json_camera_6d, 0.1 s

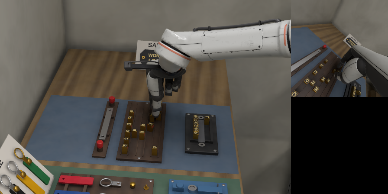R 27 28 1401, -4 84 54, -10 -54 83, 7, tips 21 46 177, 22 87 178, 9 62 106, -14 57 94, -31 55 84. Base. Camera 799, 3 -86 -51
{"arm": {"position": [0.027, 0.028, 1.401], "rotation": [-0.994, 0.022, -0.109, -0.104, -0.543, 0.833], "gripper": 0.007, "thumb": [0.021, 0.046, 0.177], "index": [0.022, 0.087, 0.178], "middle": [0.009, 0.062, 0.106], "ring": [-0.014, 0.057, 0.094], "little": [-0.031, 0.055, 0.084]}, "base": [0.000, 0.000, 0.000]}

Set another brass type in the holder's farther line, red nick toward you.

{"arm": {"position": [0.022, 0.039, 1.408], "rotation": [-0.995, 0.007, -0.098, -0.086, -0.546, 0.833], "gripper": 0.007, "thumb": [0.021, 0.046, 0.177], "index": [0.022, 0.085, 0.178], "middle": [0.009, 0.062, 0.105], "ring": [-0.014, 0.057, 0.094], "little": [-0.030, 0.055, 0.084]}, "base": [0.000, 0.000, 0.000]}
